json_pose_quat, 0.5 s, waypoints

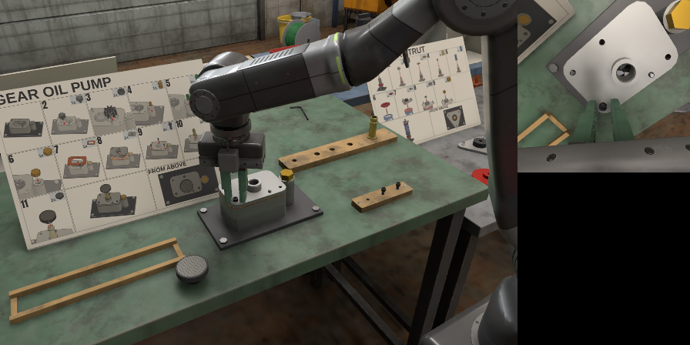R 480 316 931, 0 0 -100, -61 -79 0, 17. Camera -122 593 1401, 74 -40 -54, -49 -87 -3
{"arm": {"position": [0.480, 0.316, 0.931], "rotation": [0.001, 0.947, -0.320, 0.001], "gripper": 0.017}}

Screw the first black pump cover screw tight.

{"arm": {"position": [0.481, 0.316, 0.930], "rotation": [0.002, 0.965, 0.263, 0.000]}}
